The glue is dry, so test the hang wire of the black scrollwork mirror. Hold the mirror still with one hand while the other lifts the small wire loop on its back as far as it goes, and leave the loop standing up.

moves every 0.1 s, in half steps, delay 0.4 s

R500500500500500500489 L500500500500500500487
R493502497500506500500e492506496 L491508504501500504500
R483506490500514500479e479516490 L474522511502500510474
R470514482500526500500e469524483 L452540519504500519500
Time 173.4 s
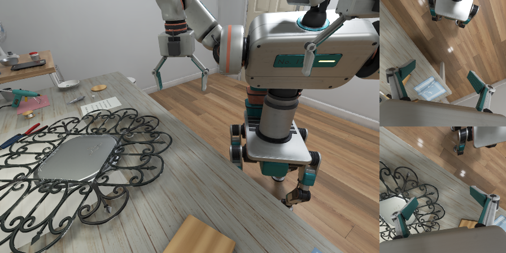C535 R493568403500600500598500481144e480490486 L588544355500600500598500481144e671494360

R457518474500534500489e464526476 L434556524504498527481
R451522471500542500500e472518473 L425562528506498533500
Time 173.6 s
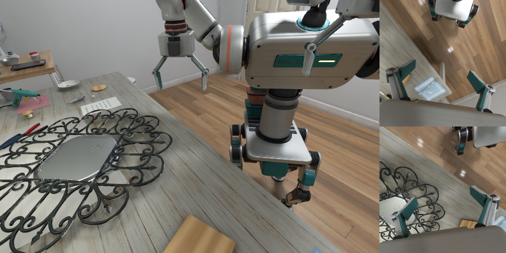C535 R492568403500600500598500479133e480490486 L588544355499600500598501481135e671494360

R447520469500544500489e483506473 L420564532505498535486
R447522469500546500500e487502470 L418566533506498537500
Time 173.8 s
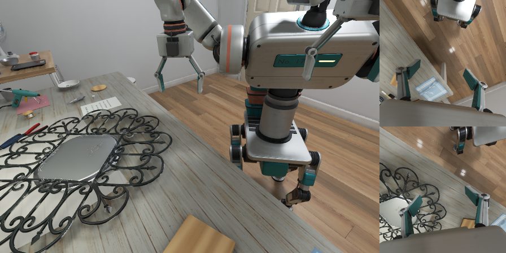C535 R490569401500600500596500472119e478492484 L583548357493600501598507481114e671497357

R446522467498546501490e481510469 L417568531506498537487
R448522468498544501500e479514470 L417566531506498537500
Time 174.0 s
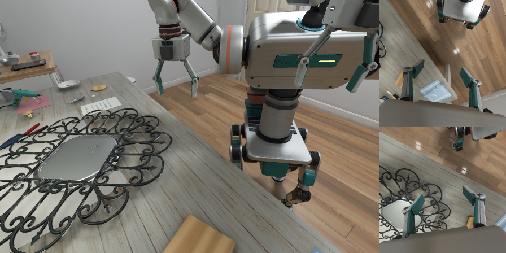C535 R486570399500600500593500463113e475494482 L578552358487599502597514482105e670503353

R447522469500544503489e484508470 L416566534506500537486
R448522471501544502500 L416566534506500537500
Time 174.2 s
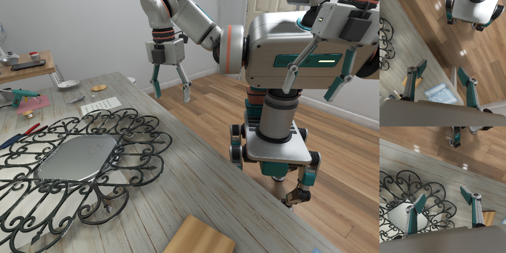C535 R482572397501600500587500451102e474494479 L572558361477597503596524483092e669509349

R447522469500546500490 L417566531506500537486
R447520469498546501500 L417566531506498537500
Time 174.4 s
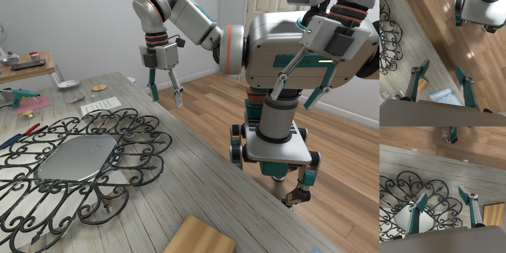C535 R476574393501600500578500437088e472495477 L563565364464593505592536484076e668516346

R447520469498544501489e493500466 L418566533505498535487
R448520468498544501500e489504464 L418566533505498535500
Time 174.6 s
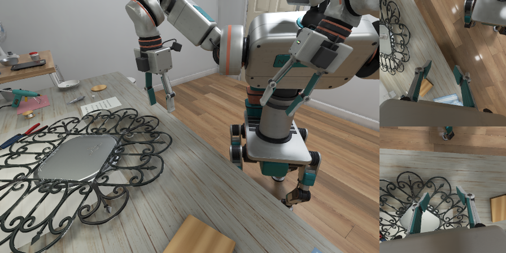C535 R472576391500600501569500427077e471495474 L556571367455589507588546485063e667523343

R448522468500544500490e488506462 L420566532506498537486
R447522469498544501500e488508462 L418566533506498537500
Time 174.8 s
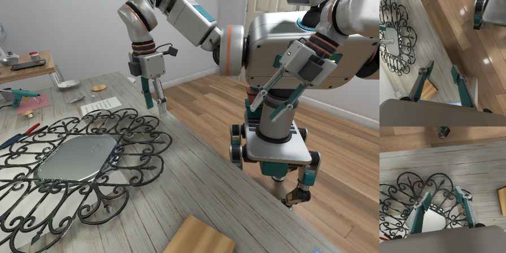C535 R468578389501600500561500421072e471494471 L550575369448585508584553486054e665531341

R448522468498546501489e483518465 L418566533506498537487
R448522468498546501500e482520467 L420566532505498535500
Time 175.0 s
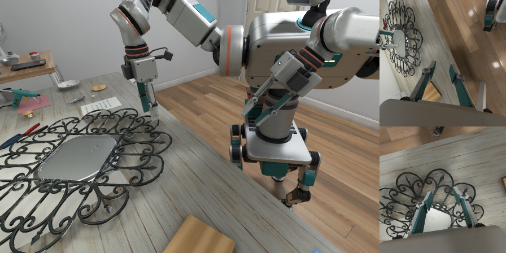C535 R463580385501600500547500412056e470494468 L542582373438578509577563488038e662538340

R447524469500546500500e487514460 L417566531505500535500
R451528471501544502500e493508459 L417566528504500534500
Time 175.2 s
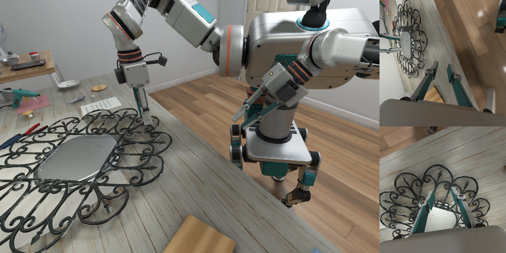C535 R458582383501600500535500406047e469495464 L535587375430571510570571490024e660547340

R456534475500544503500e491512462 L416564527502498528500
R466552480498538501500e477530474 L417560521501498519500
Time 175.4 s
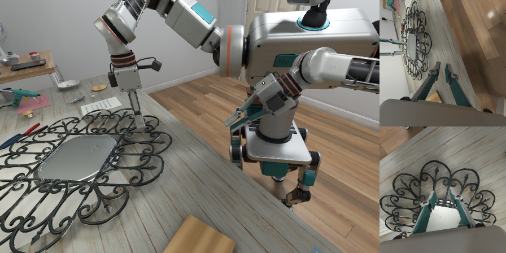C535 R455583381501600500525500403040e467497461 L529591377425565511564576491016e657557340

R475568486498528501500e471540483 L418554518
R488574494498516501500e472540488 L429544513
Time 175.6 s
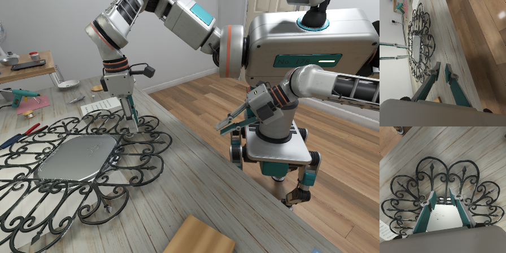C535 R449586378501600501508501400040e467497457 L521598381418555512555583492016e654566342

R495570496498508501500 L441538510
R499552498 L460526501
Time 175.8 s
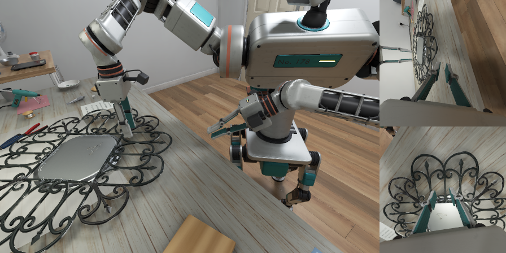C535 R447589376500600501499501400040e465499454 L515602382415552512551585493016e650574345

hold
hold
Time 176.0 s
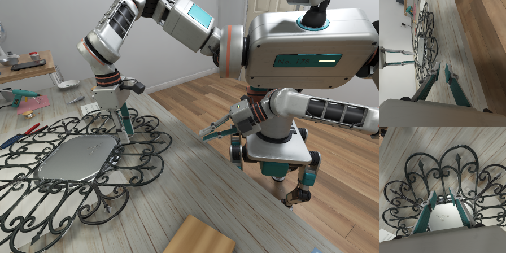C535 R446595375500600501493501400040e463503453 L509606384415551512550586493016e644577349

R502502499500500500500
hold
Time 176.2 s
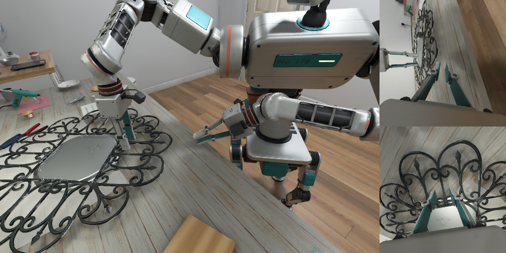C535 R445601375500600500492500400040e461505452 L504609384415550512550586493016e641579351

R500500500
R500502500
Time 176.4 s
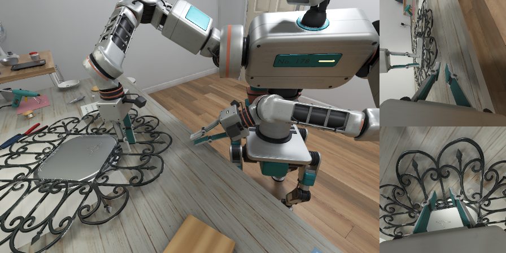C535 R445602375500600500492500400040e461506452 L504609384414550512550586493016e640579351

R500516503
R500532503
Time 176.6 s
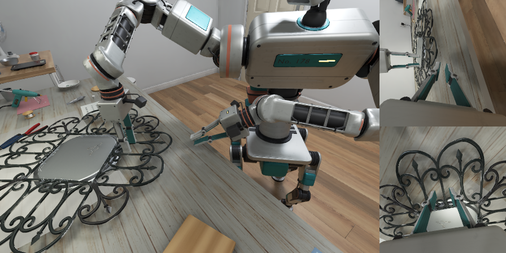C535 R445602375500600500492500400040e461506452 L504609384414550512550586493016e640579351

R499550506
R500554503
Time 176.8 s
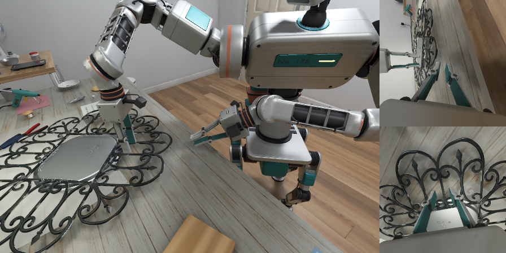C535 R445602375500600500492500400040e461506452 L504609384414550512550586493016e640579351

R501550502
R500540500
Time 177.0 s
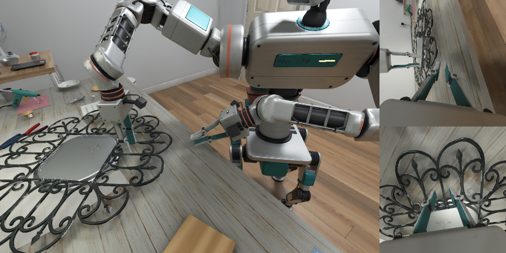C535 R446604375500600500492500400040e460507452 L504609384414550512550586493016e640579351

R500524500
hold
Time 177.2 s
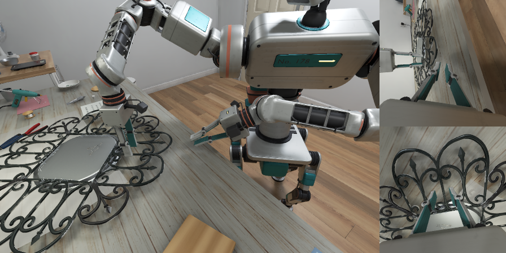C535 R445610376500600500492500400040e459509451 L504609384414550512550586493016e640579351

hold
hold
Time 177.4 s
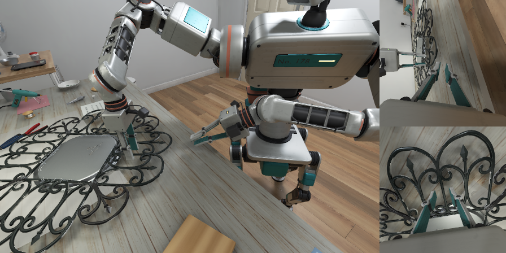C535 R445613376500600500492500400040e458510450 L504609384414550512550586493016e640579351

R500500500500500500460
hold
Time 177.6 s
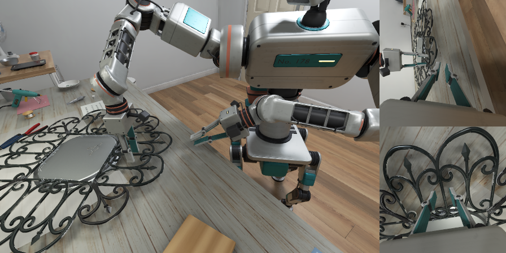C535 R445614376500600500492500400040e458511450 L504609384414550512550586493016e640579351

hold
hold
hold
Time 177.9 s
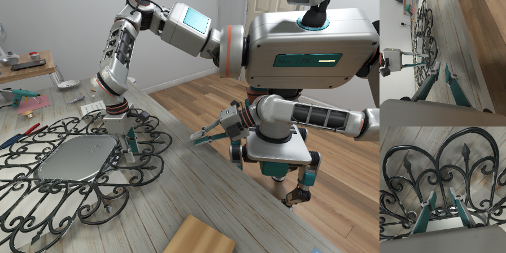C535 R445614376500600500492500400040e458511450 L504609384414550512550586493016e640579351

hold
hold
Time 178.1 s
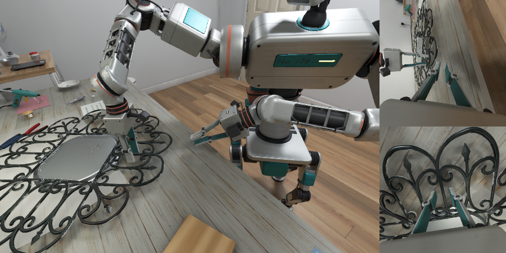C535 R446614376500600500492500400007e458511450 L504609384414550512550586493016e640579351

hold
R517500496
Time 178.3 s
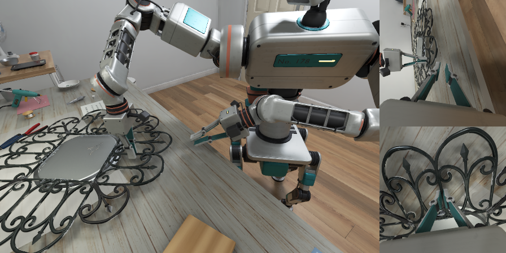C535 R446614376500600500492500400006e458511450 L504609384414550512550586493016e640579351

R536500492
R557500487
R565500484
R560500485
R548500488
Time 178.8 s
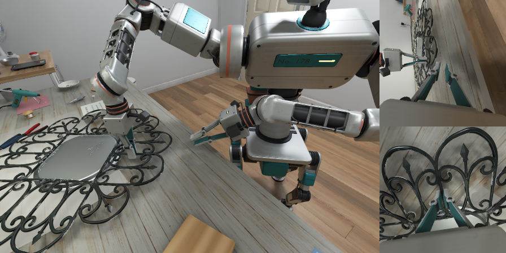C535 R446614375500600500492500400006e458510449 L504609384414550512550586493016e640579351

R531500493
hold
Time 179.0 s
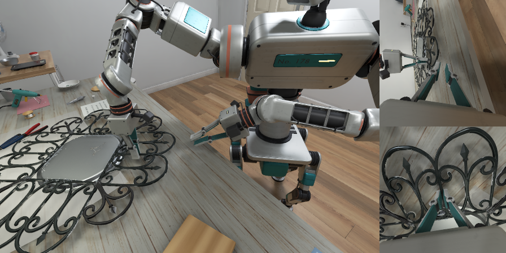C535 R453614374500600500491500400006e460508448 L504609384414550512550586493016e640579351

hold
hold
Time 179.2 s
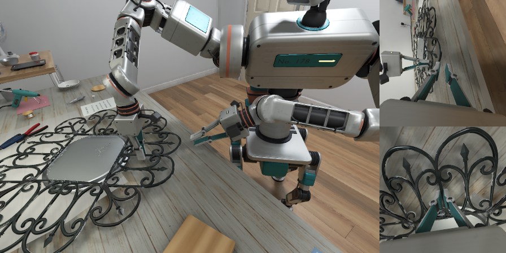C535 R458614373500600500491500400006e461507446 L504609384414550512550586493016e640579351

R500500500500500500530
hold
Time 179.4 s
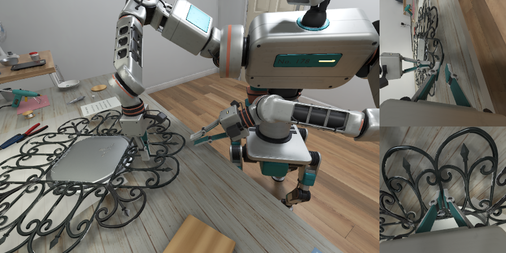C535 R459614372500600500491500400006e461506445 L504609384414550512550586493016e640579351

hold
hold
hold
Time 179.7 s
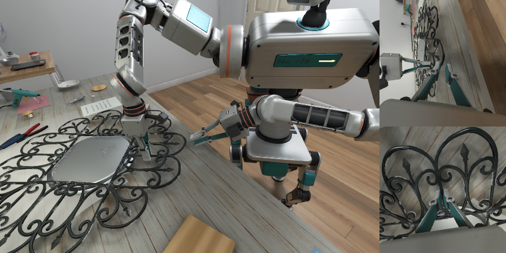C535 R459614372500600500492500400006e461506445 L504609384414550512550586493016e640579351

hold
R500496500 L498500501
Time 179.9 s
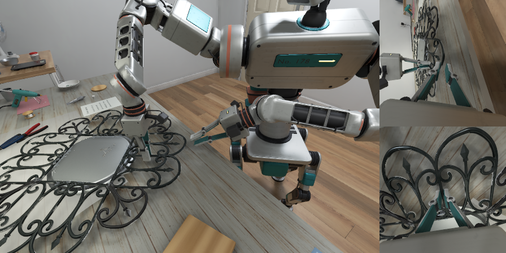C535 R459614372500600500491500400029e461506445 L504609384414550512550586493016e640579351

R500476500 L487506502
R500452500498502501500 L475512503
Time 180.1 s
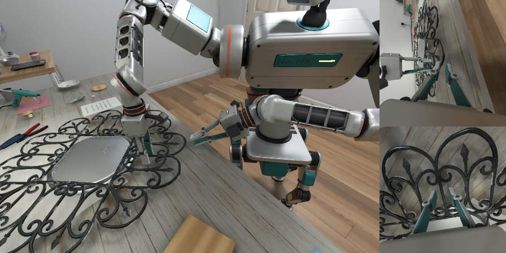C535 R459614372500600500492500400036e461506445 L504609384414550512550586493016e640579351

R494432502492510503500 L462518505
R489426508487522506500 L457522505
R474436518483530507500 L459522507e467520526
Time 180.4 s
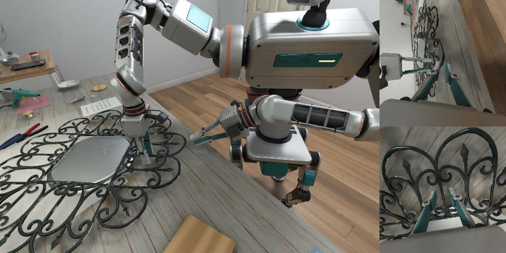C535 R459612372500600500491500400036e462506445 L503610384414550512550586493016e640579351

R457454530481534508500 L467518506501500502500e474526526
R444474539480534509500 L480512502e485522518
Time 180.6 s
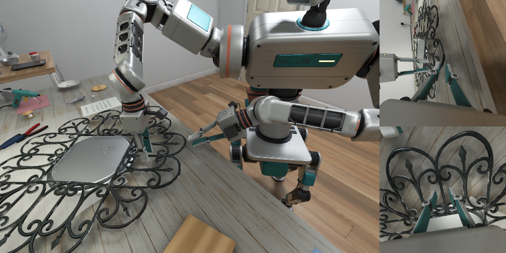C535 R459608372499600499490499401036e463503448 L500611384414550512550586493016e637580353

R438488543480536509500 L490504500500500500484e494510509
R437494546478536510500 Le500504503
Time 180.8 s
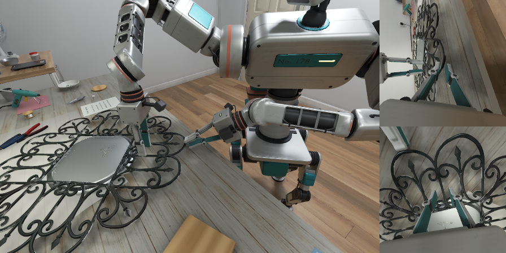C535 R457600374496600492479492402036e465499453 L496613385414550512550586493016e634580355

R437498546480536509500
R436498545480536509500e520490560
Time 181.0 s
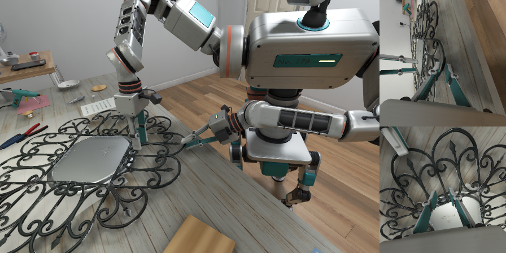C535 R452599377493599487470485406036e466498460 L494614385414550512550587493016e632583357

R437496546481536511500e522488553
R434496546479536512500e525484546 L500500500503498500500
